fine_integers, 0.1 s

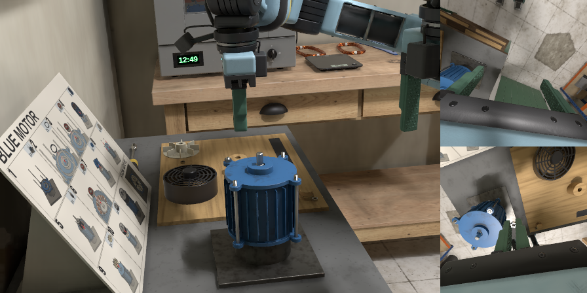R 581 -152 201, 0 -1 -100, -26 -96 1, 9. L 430 144 251, 0 0 -100, 0 100 0, 110. Base. Camera 838 624 479, -25 -90 -36, -95 29 -6
58097,-15156,20126,31080,-4164,27,933,43021,14370,25121,-1,31415,7,11000,0,0,0

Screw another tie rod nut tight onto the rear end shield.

56940,-9855,21270,31363,700,49,662,43017,14408,25107,-2,31417,-2,11000,0,1,0
